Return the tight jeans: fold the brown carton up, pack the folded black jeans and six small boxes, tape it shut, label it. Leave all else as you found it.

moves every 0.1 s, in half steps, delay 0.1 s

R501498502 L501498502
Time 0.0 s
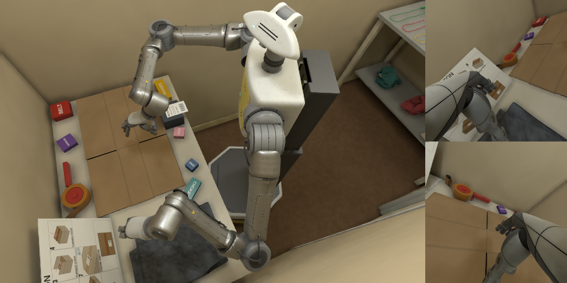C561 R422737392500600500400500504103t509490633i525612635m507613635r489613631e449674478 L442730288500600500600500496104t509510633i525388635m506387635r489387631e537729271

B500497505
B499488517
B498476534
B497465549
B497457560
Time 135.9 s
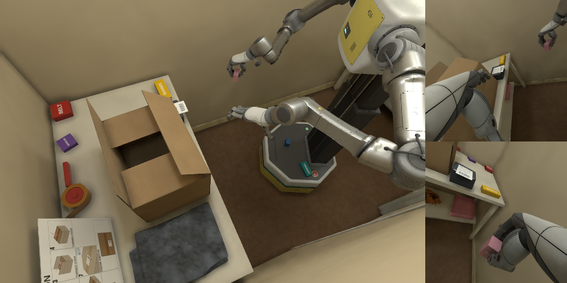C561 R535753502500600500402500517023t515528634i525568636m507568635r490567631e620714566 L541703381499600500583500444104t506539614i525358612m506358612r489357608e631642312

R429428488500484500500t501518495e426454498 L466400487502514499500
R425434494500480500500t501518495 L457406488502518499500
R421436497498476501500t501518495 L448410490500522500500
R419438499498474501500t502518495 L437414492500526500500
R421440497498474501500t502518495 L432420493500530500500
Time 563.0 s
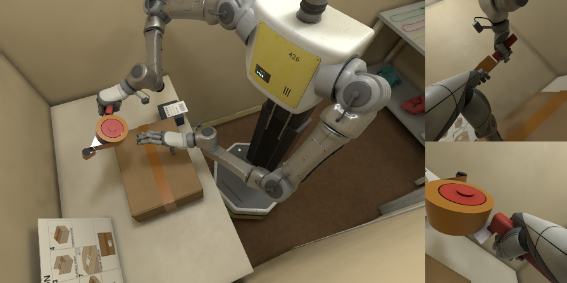C561 R397704393461591486416459465000t523567614i522544580m506538576r490532572e447655496 L444728371425566490566575508104t506539616i525358612m506357612r488357608e563705322

L590490445t500501499e576498441
L587492445e575492444
L585494446e577488445
L568496460e561490458
Rt505522481 L536500481
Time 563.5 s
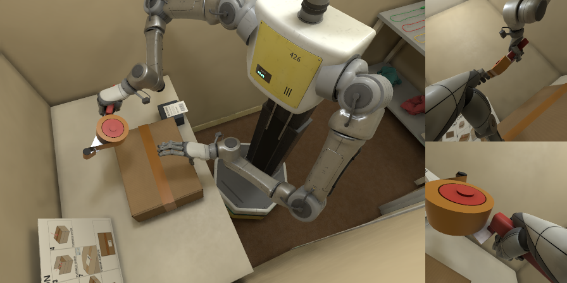C561 R397704393461591486416459465000t523567614i522544580m506538576r490532572e448655496 L466726357424565490564576508104t506539615i525358612m506357612r488357608e583704306

L512500496
hold
hold
B503498501
B512492501
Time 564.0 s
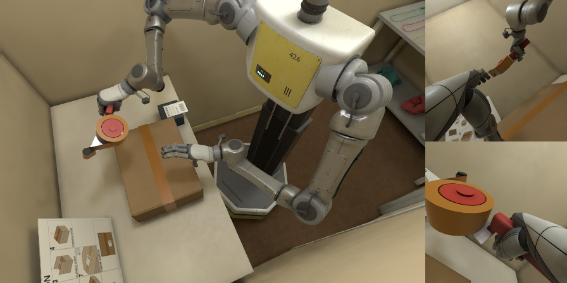C561 R397704393461591486416459465000t523567614i522544580m506538576r490532572e448655496 L468726356424565490564576508104t506539615i525358612m506357612r488357608e587703303

B525483502
B536476503
L490504498 B544471504
B547469504
Ri500502479 B545470503
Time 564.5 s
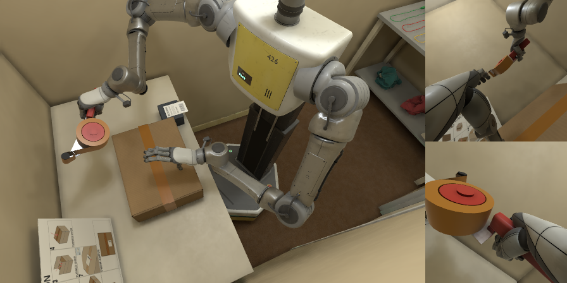C561 R377704388461591486416459464000t523567614i522544580m506538576r490532572e430655492 L448726351424565489564576508104t506539615i525358612m506357612r488357608e570703301

B538475503
B528482502
B515490501
hold
hold
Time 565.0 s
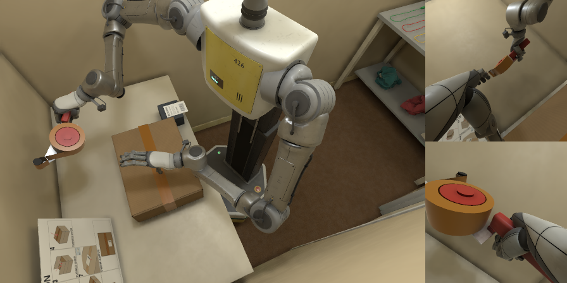C561 R359704383462591486416459463000t523567614i522544580m506538576r490532572e408654488 L431726347425565489564576509104t506539615i525358612m506357612r488357608e551703297

hold
hold
hold
Rm499508479
hold
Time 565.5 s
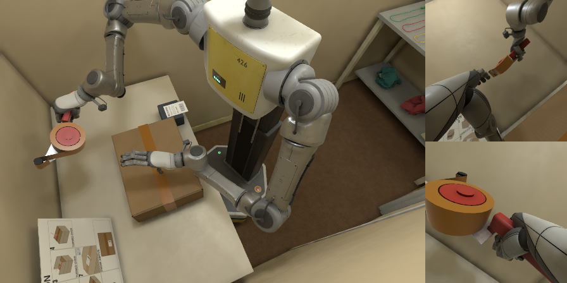C561 R360704384462591486416459463000t523567614i522544580m506538576r490532572e408655488 L431726347425565489564576509104t506539615i525358612m506357612r488357608e551703298

hold
hold
R502498499499498498500i501501479
R489518496504490489500
R478540492509480480500t505522480m500508479
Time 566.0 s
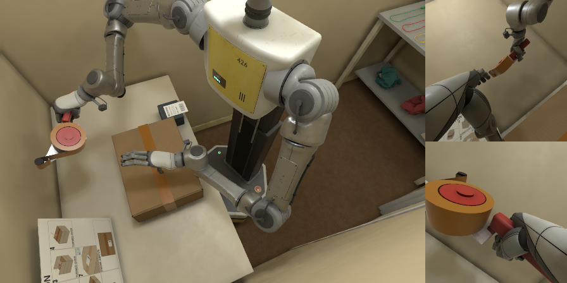C561 R360705383463592486417460462000t523567614i522544580m506538576r490532572e408655488 L432726348424564489564576509104t506539615i525358612m506357612r488357608e551703298

R474548490512474477500
R476548489511472476500
R477548490511474476500
R474548490510474477500r498512480
R471556483510474477500
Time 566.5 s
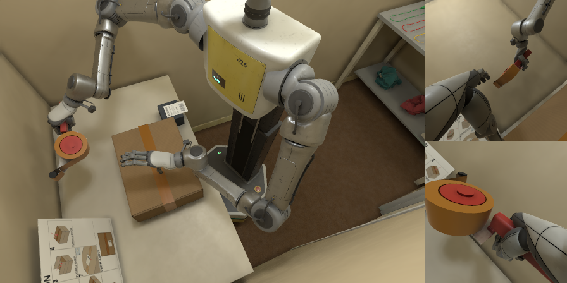C561 R353720381485599493422484439000t523567614i522544580m506538576r490532572e404650484 L432726348424565489564576509104t506539615i525358612m506357612r488357608e551703298

R467566475510476477500
R464574465506482482500
R462578456502490490500e477534415
R465580451499496496500
R471574451
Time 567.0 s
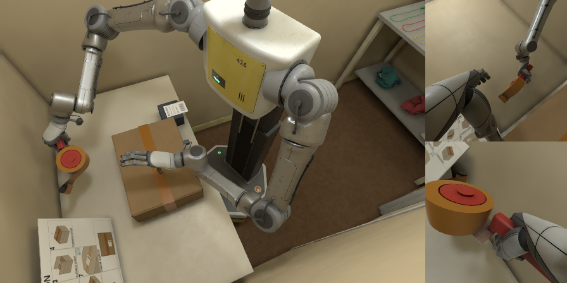C561 R343740373500600500432500426000t523567614i522544580m506538576r490532572e397652467 L431726347424565489564576509104t506539615i525358612m506357612r488357608e551703298

R486546470497500500500
R497512490
hold
hold
hold
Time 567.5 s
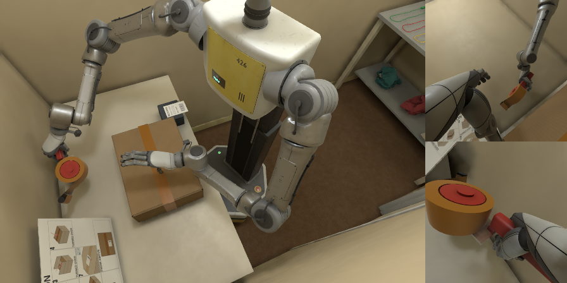C561 R340749367500600500433500426000t523567614i522544580m506538576r490532572e397660456 L432726348424565489564576509104t506539615i525358612m506357612r488357608e551703298

hold
R503496497
hold
hold
R504494502
hold
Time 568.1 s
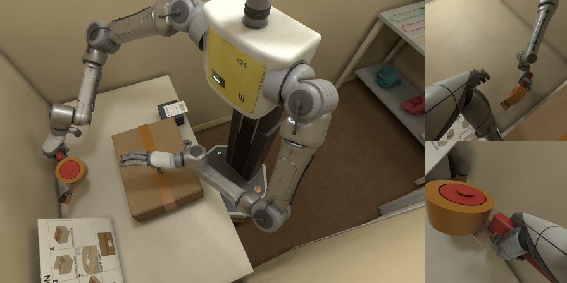C561 R340749367500600500433499426000t523567614i522544580m506538576r490532572e397660456 L432726347424565489564576509104t506539615i525358612m506357612r488357608e551703298

hold
R500524482
R498554463
R499568454499500498500
R500562459
